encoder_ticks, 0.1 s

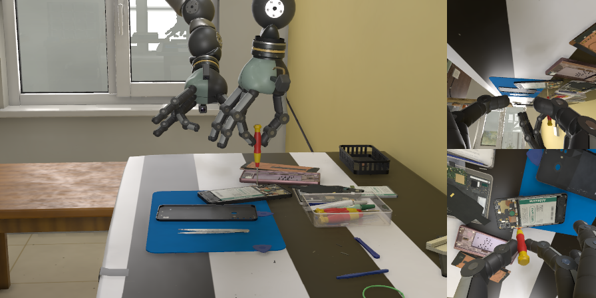R joints 86 -8 -110 78 -69 6 -22, 438 116 805, -10 3 -99, -94 -33 8, 6, tips 0 -12 144, 23 78 145, 0 11 146, -23 78 145. L joints 75 81 -118 112 -30 24 -64, 348 270 788, 0 -71 -71, 100 0 0, 29, tips 0 24 129, 23 -102 129, 0 -23 131, -23 -103 129. Torso joints 728. Base. Camera 321 -1054 1051, 4 97 -22, 100 -4 0
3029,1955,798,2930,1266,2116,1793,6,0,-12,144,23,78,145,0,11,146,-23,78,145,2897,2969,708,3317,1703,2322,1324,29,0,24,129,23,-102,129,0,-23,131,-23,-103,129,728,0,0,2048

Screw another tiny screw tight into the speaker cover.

3030,1956,800,2929,1264,2117,1791,0,0,6,136,23,78,145,0,-18,130,-23,78,145,2898,2970,708,3318,1702,2321,1325,29,0,24,129,23,-102,130,0,-23,131,-23,-103,129,727,0,0,2048
